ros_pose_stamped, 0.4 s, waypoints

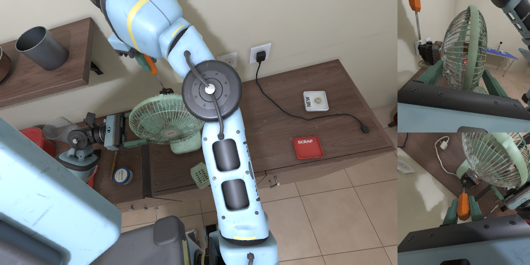R 606 -161 410, -3 -1 -100, -79 62 2, 25. L 481 -63 281, -13 -99 -7, -99 13 0, 92. Base. Camera 170 -266 786, 42 6 -91, -26 -95 -18
right_pose: {position: {x: 0.6057, y: -0.1611, z: 0.4096}, orientation: {x: 0.438, y: -0.899, z: -0.003, w: 0.017}}
right_gripper: {position: 0.0248}
left_pose: {position: {x: 0.4807, y: -0.0631, z: 0.2807}, orientation: {x: 0.481, y: -0.550, z: 0.451, w: 0.512}}
left_gripper: {position: 0.0924}
base: {forward: 0.0000, left: 0.0000, turn_left: 0.000}

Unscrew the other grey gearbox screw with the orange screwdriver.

right_pose: {position: {x: 0.6077, y: -0.1616, z: 0.4097}, orientation: {x: -0.003, y: -1.000, z: 0.003, w: 0.025}}
right_gripper: {position: 0.0000}
left_pose: {position: {x: 0.4805, y: -0.0632, z: 0.2810}, orientation: {x: 0.481, y: -0.550, z: 0.451, w: 0.512}}
